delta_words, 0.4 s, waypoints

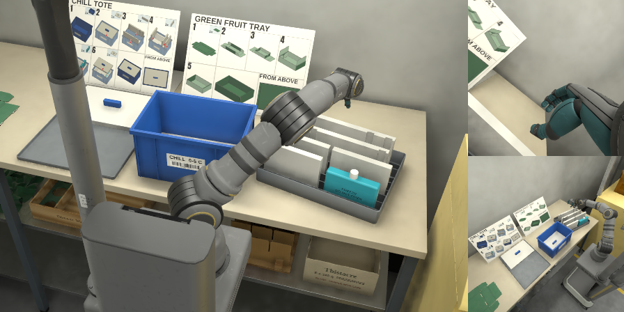R 348 808 1249, 16 94 30, 45 -34 83, 35, tips 13 15 105, 18 63 105, 4 63 105. Base. Camera 1885, 1 63 77, 100 -2 0

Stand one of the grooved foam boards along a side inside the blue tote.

R left 2 down 97 away 1 tipaway 0 close 1t501500500i500499500m500500499 B500500500
